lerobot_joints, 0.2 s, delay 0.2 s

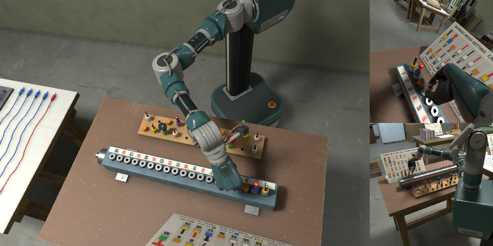R joints 94 77 -86 75 91 -60 12, 587 -496 930, 3 17 -99, 98 -18 0, 6, tips 15 31 124, 16 60 125, 6 45 63, -10 42 56, -22 42 51. Torso joints 571. Base. Camera 808 -673 1874, -47 13 -87, 49 86 -13
{"j1.pos": 94.0, "j2.pos": 76.9, "j3.pos": -85.9, "j4.pos": 75.5, "j5.pos": 91.3, "j6.pos": -59.6, "j7.pos": 11.8, "grip.pos": 6, "thumb_x.pos": 15.0, "thumb_y.pos": 31.5, "thumb_z.pos": 124.1, "index_x.pos": 15.7, "index_y.pos": 59.9, "index_z.pos": 125.5, "middle_x.pos": 6.1, "middle_y.pos": 44.8, "middle_z.pos": 63.0, "ring_x.pos": -9.7, "ring_y.pos": 42.5, "ring_z.pos": 55.9, "little_x.pos": -21.8, "little_y.pos": 41.7, "little_z.pos": 50.6, "t1.pos": 571.0, "forward.pos": 0.0, "left.pos": 0.0, "turn_left.pos": 0.0}

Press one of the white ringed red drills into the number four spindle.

{"j1.pos": 92.7, "j2.pos": 77.1, "j3.pos": -86.2, "j4.pos": 75.6, "j5.pos": 91.5, "j6.pos": -58.1, "j7.pos": 11.6, "grip.pos": 0, "thumb_x.pos": 18.2, "thumb_y.pos": 58.8, "thumb_z.pos": 113.2, "index_x.pos": 20.1, "index_y.pos": 33.7, "index_z.pos": 113.6, "middle_x.pos": 6.1, "middle_y.pos": 44.9, "middle_z.pos": 63.1, "ring_x.pos": -10.6, "ring_y.pos": 42.3, "ring_z.pos": 55.7, "little_x.pos": -21.2, "little_y.pos": 40.9, "little_z.pos": 51.2, "t1.pos": 571.1, "forward.pos": 0.1, "left.pos": -0.1, "turn_left.pos": 0.0}
